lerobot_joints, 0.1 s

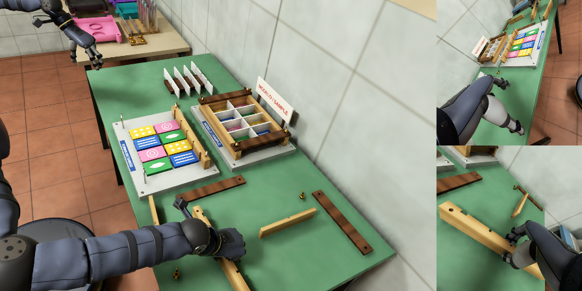R joints 60 90 -79 83 93 -34 -2, 481 -613 36, 0 0 -100, 99 -12 0, 15, tips 15 31 124, 24 61 125, 7 61 125, -9 40 59, -21 40 53. L joints 119 77 -117 117 109 -53 -21, 460 269 173, 1 0 -100, -57 82 -1, 96, tips 15 9 124, 24 -102 125, 6 -102 125, -10 -41 66, -21 -39 60. Torso joints 657. Base. Camera 181 -884 801, 48 55 -68, 80 -59 9
{"right_j1.pos": 60.0, "right_j2.pos": 90.2, "right_j3.pos": -79.1, "right_j4.pos": 82.8, "right_j5.pos": 93.4, "right_j6.pos": -34.3, "right_j7.pos": -1.5, "right_grip.pos": 15, "right_thumb_x.pos": 15.2, "right_thumb_y.pos": 31.3, "right_thumb_z.pos": 124.2, "right_index_x.pos": 24.1, "right_index_y.pos": 61.2, "right_index_z.pos": 125.3, "right_middle_x.pos": 6.7, "right_middle_y.pos": 61.1, "right_middle_z.pos": 125.3, "right_ring_x.pos": -9.5, "right_ring_y.pos": 40.3, "right_ring_z.pos": 58.6, "right_little_x.pos": -21.3, "right_little_y.pos": 40.2, "right_little_z.pos": 53.2, "left_j1.pos": 119.3, "left_j2.pos": 76.7, "left_j3.pos": -117.4, "left_j4.pos": 117.0, "left_j5.pos": 108.6, "left_j6.pos": -52.5, "left_j7.pos": -20.7, "left_grip.pos": 100, "left_thumb_x.pos": 15.2, "left_thumb_y.pos": 8.6, "left_thumb_z.pos": 124.2, "left_index_x.pos": 24.2, "left_index_y.pos": -102.2, "left_index_z.pos": 125.4, "left_middle_x.pos": 6.5, "left_middle_y.pos": -102.2, "left_middle_z.pos": 125.0, "left_ring_x.pos": -9.9, "left_ring_y.pos": -40.7, "left_ring_z.pos": 66.2, "left_little_x.pos": -21.0, "left_little_y.pos": -38.6, "left_little_z.pos": 59.6, "t1.pos": 657.1, "forward.pos": 0.0, "left.pos": 0.0, "turn_left.pos": 0.0}

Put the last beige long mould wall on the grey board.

{"right_j1.pos": 60.8, "right_j2.pos": 91.2, "right_j3.pos": -77.8, "right_j4.pos": 84.6, "right_j5.pos": 92.1, "right_j6.pos": -36.2, "right_j7.pos": 0.0, "right_grip.pos": 0, "right_thumb_x.pos": 16.9, "right_thumb_y.pos": 50.1, "right_thumb_z.pos": 118.2, "right_index_x.pos": 22.6, "right_index_y.pos": 52.3, "right_index_z.pos": 122.5, "right_middle_x.pos": 6.0, "right_middle_y.pos": 51.4, "right_middle_z.pos": 121.3, "right_ring_x.pos": -9.5, "right_ring_y.pos": 41.1, "right_ring_z.pos": 56.9, "right_little_x.pos": -21.2, "right_little_y.pos": 40.8, "right_little_z.pos": 52.2, "left_j1.pos": 119.3, "left_j2.pos": 76.8, "left_j3.pos": -117.4, "left_j4.pos": 117.0, "left_j5.pos": 108.6, "left_j6.pos": -52.6, "left_j7.pos": -20.8, "left_grip.pos": 100, "left_thumb_x.pos": 15.3, "left_thumb_y.pos": 8.6, "left_thumb_z.pos": 124.3, "left_index_x.pos": 24.2, "left_index_y.pos": -102.2, "left_index_z.pos": 125.4, "left_middle_x.pos": 6.5, "left_middle_y.pos": -102.4, "left_middle_z.pos": 125.0, "left_ring_x.pos": -9.9, "left_ring_y.pos": -40.7, "left_ring_z.pos": 66.2, "left_little_x.pos": -20.7, "left_little_y.pos": -38.7, "left_little_z.pos": 59.7, "t1.pos": 657.1, "forward.pos": 0.0, "left.pos": 0.0, "turn_left.pos": 0.0}
